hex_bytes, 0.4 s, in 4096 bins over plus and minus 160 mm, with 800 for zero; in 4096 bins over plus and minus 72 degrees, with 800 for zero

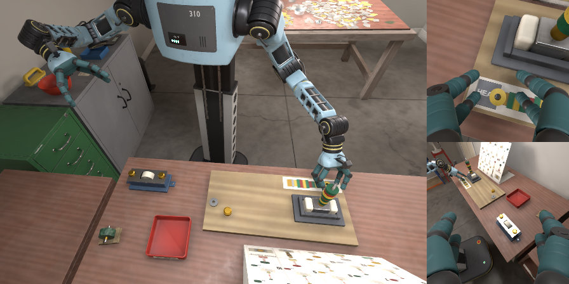R -414 391 568, 67 55 -50, -66 12 -74, 112, tips 19 -66 131, 19 66 131, -19 66 131, -19 -66 131. L 386 727 389, 7 84 -54, -99 0 -14, 50, tips 19 33 131, 19 -33 131, -19 -34 131, -19 35 131. Base. Camera 775, -4 76 64, 100 6 0

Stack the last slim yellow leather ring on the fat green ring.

7F88037F68008008000008008008008008008008008008008008008007DE809825800800800CAD8007A680180087380180087A801800760801800800800
